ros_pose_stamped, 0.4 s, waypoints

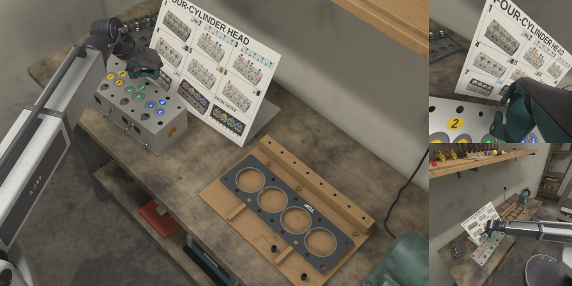R 615 462 131, -15 3 -99, 98 -12 -15, 4, tips 17 31 104, 18 65 105, 7 36 87, -9 31 79, -18 33 70. Base. Camera 266 -555 1274, 29 51 -81, 87 -50 0
pose: {position: {x: 0.6146, y: 0.4620, z: 0.1308}, orientation: {x: -0.747, y: -0.660, z: 0.047, w: 0.061}}
gripper: {position: 0.0044}
thumb: {thumb_x: 0.0174, thumb_y: 0.0313, thumb_z: 0.1041}
index: {index_x: 0.0181, index_y: 0.0649, index_z: 0.1053}
middle: {middle_x: 0.0067, middle_y: 0.0365, middle_z: 0.0872}
ring: {ring_x: -0.0086, ring_y: 0.0312, ring_z: 0.0786}
little: {little_x: -0.0181, little_y: 0.0326, little_z: 0.0702}
base: {forward: 0.0000, left: 0.0000, turn_left: 0.000}

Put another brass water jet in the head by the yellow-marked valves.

pose: {position: {x: 0.6818, y: 0.3311, z: 0.1208}, orientation: {x: -0.869, y: -0.489, z: 0.031, w: 0.061}}
gripper: {position: 0.0045}
thumb: {thumb_x: 0.0173, thumb_y: 0.0311, thumb_z: 0.1042}
index: {index_x: 0.0173, index_y: 0.0643, index_z: 0.1051}
middle: {middle_x: 0.0067, middle_y: 0.0366, middle_z: 0.0873}
ring: {ring_x: -0.0087, ring_y: 0.0311, ring_z: 0.0783}
little: {little_x: -0.0176, little_y: 0.0328, little_z: 0.0706}
